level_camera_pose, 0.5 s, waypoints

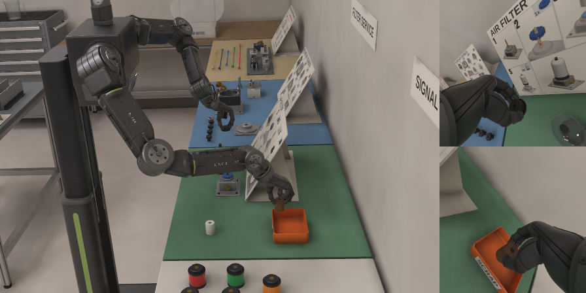R 148 895 1482, -1 100 1, 98 1 21, 23, tips 14 23 104, 20 59 105, 5 58 104, -9 35 48, -18 35 43. L -17 835 1976, 0 100 0, -83 0 -55, 20, tips 13 -22 104, 20 -54 105, 5 -56 105, -8 -36 48, -18 -35 43. Base. Camera 1002, -2 42 91, 100 5 0
R537724621499600501598501521023t500500500i500500500m500500500r500500500l500500500 L496709744500600500417500445020t500500500i500500500m500500500r500500500l500500500 B500500500

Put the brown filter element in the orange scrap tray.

R542728618500600500599500515008t500518495i499490498m500493498l500499500 L496709744500600500417500445005t501488497i499506499m500506498r499499499l500500499
